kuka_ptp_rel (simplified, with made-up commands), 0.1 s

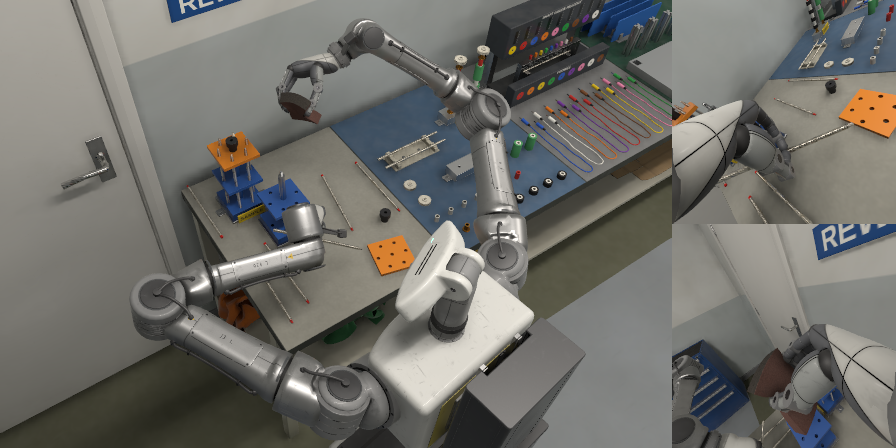R joints 90 63 -49 80 135 -67 33, 665 -128 407, -43 71 -56, 86 51 0, 37, tips 13 19 135, 25 73 136, 7 71 136, -11 71 132. L joints 91 47 -77 135 60 -66 73, 496 -52 126, -3 -3 -100, -73 69 0, 0, tips 18 -42 121, 20 -59 122, 7 -49 67, -11 -47 60. Torso joints 568. Base. Camera -240 538 1362, 47 -42 -78, -65 -76 1

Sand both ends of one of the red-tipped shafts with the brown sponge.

R: GRIP(21.6)
L: PTP_REL {A1 -0.45, A2 -1.22, A3 -0.36, A4 0.91, A5 -1.92, A6 -3.33, A7 5.46}
L: GRIP(0.2)
